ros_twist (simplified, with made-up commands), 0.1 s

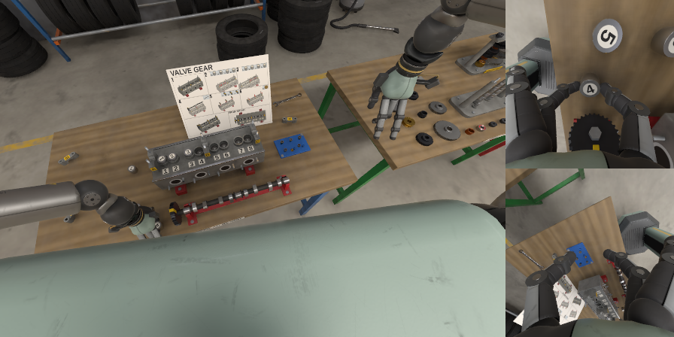R 492 -442 315, -1 0 -100, -99 17 1, 42, tips 0 -31 145, 23 102 129, 0 29 147, -23 102 129. L 294 334 28, 0 -1 -100, 98 17 0, 27, tips 0 24 145, 23 -94 136, 0 -21 146, -23 -92 138. Base. Camera 116 -8 783, 44 -6 -90, -13 -99 0

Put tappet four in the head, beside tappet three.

right_twist: {linear: {x: 0.000, y: 0.000, z: 0.000}, angular: {x: 0.00, y: 0.00, z: 0.00}}
right_gripper: {position: 0.042}
right_thumb: {thumb_x: 0.000, thumb_y: 0.000, thumb_z: 0.000}
right_index: {index_x: 0.000, index_y: 0.000, index_z: 0.000}
right_middle: {middle_x: 0.000, middle_y: 0.000, middle_z: 0.000}
right_ring: {ring_x: 0.000, ring_y: 0.000, ring_z: 0.000}
left_twist: {linear: {x: 0.000, y: 0.000, z: 0.000}, angular: {x: 0.00, y: 0.00, z: 0.00}}
left_gripper: {position: 0.013}
left_thumb: {thumb_x: 0.000, thumb_y: 0.000, thumb_z: 0.000}
left_index: {index_x: 0.000, index_y: 0.000, index_z: 0.000}
left_middle: {middle_x: 0.000, middle_y: 0.000, middle_z: 0.000}
left_ring: {ring_x: 0.000, ring_y: 0.000, ring_z: 0.000}
cmd_vel: {linear: {x: 0.000, y: 0.000}, angular: {z: 0.00}}
